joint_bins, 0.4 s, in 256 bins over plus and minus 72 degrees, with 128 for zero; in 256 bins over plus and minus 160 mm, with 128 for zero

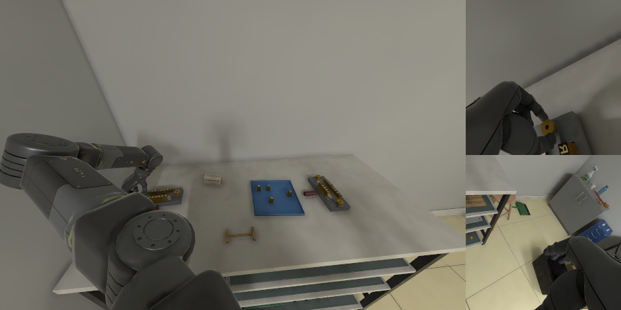R joints 18 78 29 128 -93 103 -147, 318 -388 312, 1 0 -100, 100 0 1, 96, tips 15 -12 123, 21 106 124, 4 106 125, -13 107 122, -28 104 102. L joints 68 121 -103 89 -105 83 -44, -27 730 47, 0 0 -100, 96 -29 0, 9, tips 15 -29 124, 15 -64 125, 6 -44 69, -10 -40 61, -21 -40 55. Torso joints 314. Base. Head 56 32. Camera 52 74 576, 47 70 -54, 82 -57 -2

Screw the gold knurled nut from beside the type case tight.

128 128 128 128 128 128 128 255 128 128 128 128 128 128 128 128 128 128 128 128 128 128 128 125 143 122 147 101 93 96 0 128 123 125 129 132 126 128 128 124 128 127 125 127 127 126 128 128 128 128 128 128
